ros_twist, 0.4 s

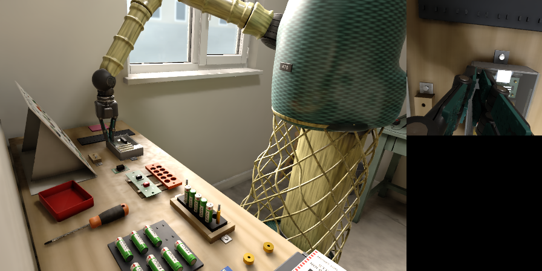R 792 -322 56, 0 0 -100, -100 -5 0, 7. Base. Camera 873 729 484, -41 -83 -38, -91 42 6

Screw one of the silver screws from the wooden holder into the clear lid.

twist: {linear: {x: 0.026, y: -0.014, z: 0.000}, angular: {x: 0.01, y: 0.00, z: -2.24}}
gripper: {position: 0.000}
cmd_vel: {linear: {x: 0.000, y: 0.000}, angular: {z: 0.000}}
